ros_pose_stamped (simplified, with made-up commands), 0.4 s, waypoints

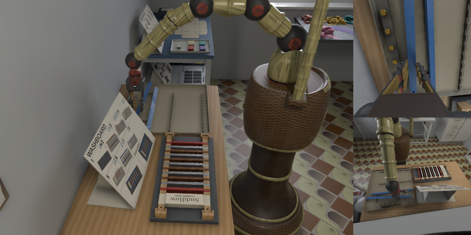R 747 168 54, 0 1 -100, -99 -16 -1, 23. Base. Camera 154 1376 950, 24 -77 -59, -96 -29 -1
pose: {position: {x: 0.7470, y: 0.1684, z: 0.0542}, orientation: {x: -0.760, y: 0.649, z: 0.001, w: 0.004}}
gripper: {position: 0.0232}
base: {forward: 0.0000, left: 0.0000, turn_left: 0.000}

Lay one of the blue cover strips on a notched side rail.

pose: {position: {x: 0.6728, y: 0.1812, z: 0.1033}, orientation: {x: -0.763, y: 0.646, z: 0.001, w: -0.001}}
gripper: {position: 0.0113}
base: {forward: -0.0001, left: 0.0000, turn_left: 0.000}
